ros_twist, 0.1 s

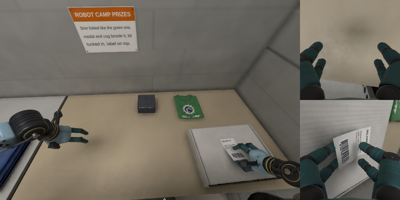R 276 -433 102, 52 0 -85, 85 1 52, 38, tips 19 -30 131, 19 24 131, -19 24 131, -19 -28 131. L 358 334 166, 21 3 -98, 16 -99 0, 99, tips 19 58 131, 19 -57 132, -19 -58 131, -19 58 131. Base. Head -3 49. Camera 130 -4 677, 66 -3 -75, -5 -100 0

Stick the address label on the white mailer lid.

right_twist: {linear: {x: 0.019, y: -0.005, z: -0.006}, angular: {x: 0.03, y: 0.42, z: 0.03}}
right_gripper: {position: 0.050}
right_thumb: {thumb_x: 0.000, thumb_y: -0.016, thumb_z: -0.005}
right_index: {index_x: 0.000, index_y: 0.015, index_z: -0.004}
right_middle: {middle_x: 0.000, middle_y: 0.016, middle_z: -0.004}
right_ring: {ring_x: 0.000, ring_y: -0.016, ring_z: -0.005}
left_twist: {linear: {x: 0.000, y: 0.000, z: 0.000}, angular: {x: 0.00, y: 0.00, z: 0.00}}
left_gripper: {position: 0.099}
left_thumb: {thumb_x: 0.000, thumb_y: 0.000, thumb_z: 0.000}
left_index: {index_x: 0.000, index_y: 0.000, index_z: 0.000}
left_middle: {middle_x: 0.000, middle_y: 0.000, middle_z: 0.000}
left_ring: {ring_x: 0.000, ring_y: 0.000, ring_z: 0.000}
cmd_vel: {linear: {x: 0.000, y: 0.000}, angular: {z: 0.00}}
head: {pan: 0.00, tilt: 0.00}
